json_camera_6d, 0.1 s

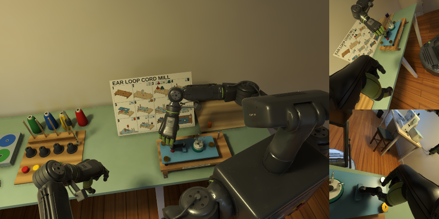R 36 150 1071, 3 71 70, -29 68 -67, 7, tips 16 32 124, 15 63 125, 7 43 74, -10 41 66, -22 39 60. L -230 263 840, 4 71 71, -61 58 -54, 25, tips 15 -19 125, 15 -74 125, 7 -44 74, -10 -40 66, -21 -39 60. Base. Camera 1770, -3 -70 -71
{"right": {"position": [0.036, 0.150, 1.071], "rotation": [0.955, 0.185, -0.232, -0.295, 0.677, -0.674], "gripper": 0.007, "thumb": [0.016, 0.032, 0.124], "index": [0.015, 0.063, 0.125], "middle": [0.007, 0.043, 0.074], "ring": [-0.010, 0.041, 0.066], "little": [-0.022, 0.039, 0.060]}, "left": {"position": [-0.230, 0.263, 0.840], "rotation": [0.794, 0.406, -0.452, -0.606, 0.580, -0.544], "gripper": 0.025, "thumb": [0.015, -0.019, 0.125], "index": [0.015, -0.074, 0.125], "middle": [0.007, -0.044, 0.074], "ring": [-0.010, -0.040, 0.066], "little": [-0.021, -0.039, 0.060]}, "base": [0.000, 0.000, 0.000]}

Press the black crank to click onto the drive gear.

{"right": {"position": [0.036, 0.150, 1.071], "rotation": [0.955, 0.184, -0.232, -0.294, 0.682, -0.670], "gripper": 0.001, "thumb": [0.015, 0.034, 0.124], "index": [0.015, 0.059, 0.125], "middle": [0.007, 0.043, 0.075], "ring": [-0.010, 0.041, 0.066], "little": [-0.022, 0.040, 0.060]}, "left": {"position": [-0.230, 0.263, 0.840], "rotation": [0.794, 0.406, -0.452, -0.607, 0.579, -0.544], "gripper": 0.025, "thumb": [0.015, -0.019, 0.124], "index": [0.015, -0.074, 0.125], "middle": [0.007, -0.044, 0.074], "ring": [-0.010, -0.040, 0.065], "little": [-0.022, -0.039, 0.059]}, "base": [0.000, 0.000, 0.000]}
